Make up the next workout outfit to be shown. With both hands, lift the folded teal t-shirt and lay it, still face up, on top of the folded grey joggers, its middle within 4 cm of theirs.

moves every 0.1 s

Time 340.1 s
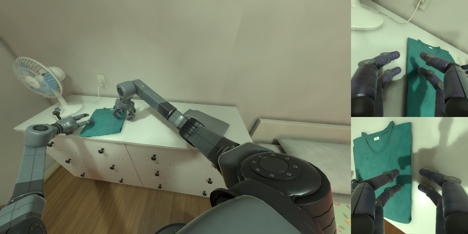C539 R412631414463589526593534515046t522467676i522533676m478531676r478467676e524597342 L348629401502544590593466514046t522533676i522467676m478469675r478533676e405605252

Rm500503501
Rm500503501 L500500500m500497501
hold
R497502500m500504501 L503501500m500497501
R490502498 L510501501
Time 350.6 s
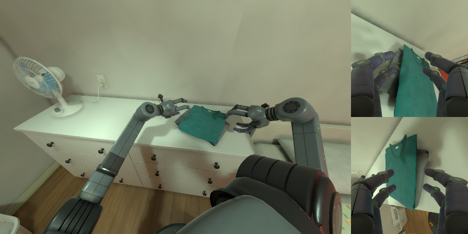C539 R586608376457570556566567467072t522455676i522546676m478545676r478454676e603622252 L512606406566535566567434468072t522546676i522455676m478455676r478545676e432607266

R499469490493500486500e530476519 L493470478507501513500
R497475492494500489500 L494475480505500511500
R497483494496499493500 L496483485503500507500
R499492497498499496500 L498492491501501504500
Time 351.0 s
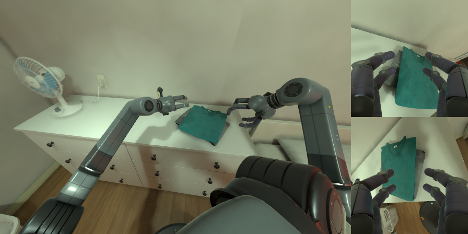C539 R586597372469581550576553462072t522455676i522546676m478545676r478454676e613613259 L509595398560540569577448463072t522546676i522455676m478455676r478546676e422604264

hold
hold
L500500500
hold
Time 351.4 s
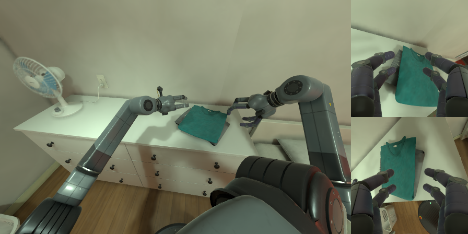C539 R586597372470581549577551462072t522455676i522546676m478545676r478454676e614612259 L509595397560541569577449462072t522546676i522455676m478455676r478546676e421603264

hold
hold
hold
hold
